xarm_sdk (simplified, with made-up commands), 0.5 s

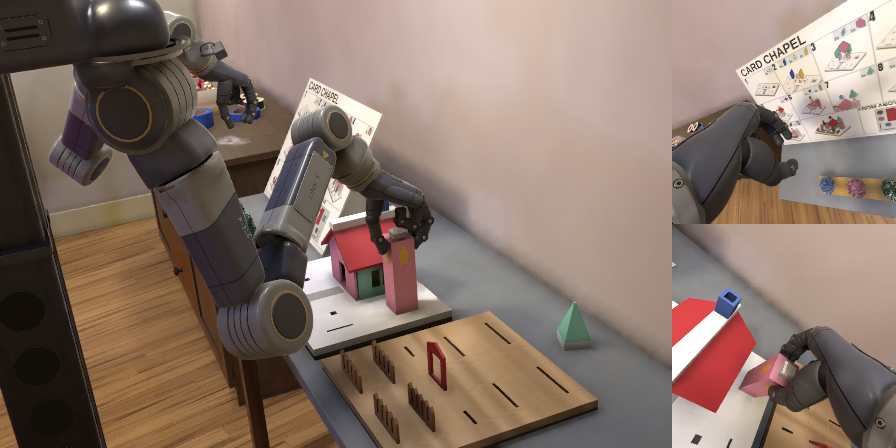R 444 -76 122, 0 -1 -100, 100 1 0, 36, tips 16 21 124, 24 72 125, 6 72 125, -10 43 56, -22 42 51. L 333 471 223, 0 1 -100, -91 -42 0, 28, tips 15 -25 124, 24 -68 125, 6 -68 125, -10 -40 66, -21 -39 59. Base. Camera -2 -1113 635, 29 88 -39, 93 -35 -9
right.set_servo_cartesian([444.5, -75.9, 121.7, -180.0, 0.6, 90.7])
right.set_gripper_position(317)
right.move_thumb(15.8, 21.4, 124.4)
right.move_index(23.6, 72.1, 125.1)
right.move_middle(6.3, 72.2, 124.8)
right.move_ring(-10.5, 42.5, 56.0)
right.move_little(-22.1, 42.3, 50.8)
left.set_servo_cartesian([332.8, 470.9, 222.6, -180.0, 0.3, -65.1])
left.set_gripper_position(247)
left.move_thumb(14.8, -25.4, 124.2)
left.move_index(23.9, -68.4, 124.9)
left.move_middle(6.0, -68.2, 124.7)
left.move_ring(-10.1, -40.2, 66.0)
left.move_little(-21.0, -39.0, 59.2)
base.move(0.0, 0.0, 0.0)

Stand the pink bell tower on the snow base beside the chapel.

right.set_servo_cartesian([443.8, -75.4, 113.4, -180.3, 0.4, 90.9])
right.set_gripper_position(182)
right.move_thumb(16.0, 30.3, 123.5)
right.move_index(23.7, 68.0, 124.5)
right.move_middle(6.1, 68.9, 124.1)
right.move_ring(-10.7, 42.8, 55.8)
right.move_little(-21.7, 42.3, 50.6)
left.set_servo_cartesian([332.7, 470.9, 222.7, -180.0, 0.4, -65.1])
left.set_gripper_position(244)
left.move_thumb(14.9, -26.1, 124.2)
left.move_index(23.8, -67.6, 124.9)
left.move_middle(6.0, -67.6, 124.7)
left.move_ring(-10.2, -40.1, 65.9)
left.move_little(-21.1, -39.1, 58.8)
base.move(-0.1, 0.0, 0.0)
